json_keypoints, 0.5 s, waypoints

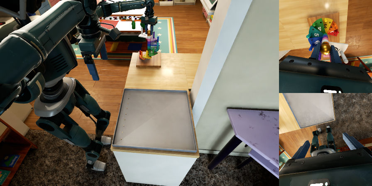R 331 -120 469, 0 0 -100, 0 -100 0, 110. L 471 582 257, -1 0 -100, -93 36 1, 32. Base. Camera 531 -547 801, -10 67 -74, 99 10 -4
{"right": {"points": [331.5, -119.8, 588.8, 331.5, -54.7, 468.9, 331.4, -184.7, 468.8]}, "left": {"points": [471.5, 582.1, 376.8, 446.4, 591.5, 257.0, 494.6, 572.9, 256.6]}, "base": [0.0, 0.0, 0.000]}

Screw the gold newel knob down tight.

{"right": {"points": [331.9, -119.7, 588.7, 331.8, -54.7, 468.7, 331.8, -184.7, 468.6]}, "left": {"points": [472.1, 581.9, 375.8, 437.9, 595.3, 255.9, 505.3, 567.9, 255.7]}, "base": [-0.1, -0.2, 0.000]}
